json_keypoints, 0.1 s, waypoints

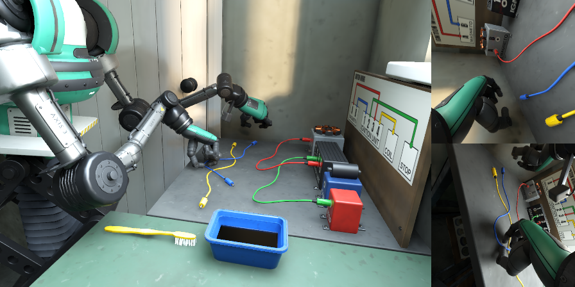R 383 59 -1, 11 -32 -94, 95 31 0, 1, tips 17 35 106, 18 58 107, 6 44 69, -10 42 60, -22 40 54. L 573 272 65, 15 64 -75, -96 26 4, 14, tips 17 -26 107, 17 -67 108, 6 -43 74, -10 -40 66, -22 -39 60. Base. Camera 327 -691 329, 10 94 -32, 99 -10 1
{"right": {"points": [370.3, 97.7, 112.0, 373.3, 55.9, -0.9, 392.9, 62.2, -0.8], "thumb": [17.5, 35.4, 106.3], "index": [18.4, 58.1, 107.2], "middle": [6.4, 44.0, 68.6], "ring": [-10.4, 41.6, 60.3], "little": [-21.6, 40.3, 54.1]}, "left": {"points": [554.8, 194.8, 154.9, 556.2, 276.6, 65.5, 589.2, 267.6, 64.2], "thumb": [16.9, -26.3, 106.7], "index": [17.2, -67.4, 107.7], "middle": [6.1, -43.5, 74.0], "ring": [-10.2, -40.5, 66.1], "little": [-21.7, -39.3, 59.6]}, "base": [0.0, 0.0, 0.000]}

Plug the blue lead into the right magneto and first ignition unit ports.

{"right": {"points": [370.6, 96.4, 137.8, 367.1, 52.5, 24.9, 399.9, 63.1, 25.0], "thumb": [17.5, 26.4, 106.3], "index": [17.5, 67.4, 107.8], "middle": [6.3, 43.7, 74.6], "ring": [-10.4, 40.2, 65.6], "little": [-21.2, 39.6, 58.0]}, "left": {"points": [554.4, 192.2, 178.6, 557.7, 277.3, 92.3, 589.4, 264.3, 87.7], "thumb": [16.9, -26.4, 106.7], "index": [17.0, -67.1, 107.6], "middle": [6.6, -43.2, 74.7], "ring": [-10.2, -40.5, 66.2], "little": [-21.2, -38.7, 58.9]}, "base": [0.1, 0.0, 0.000]}
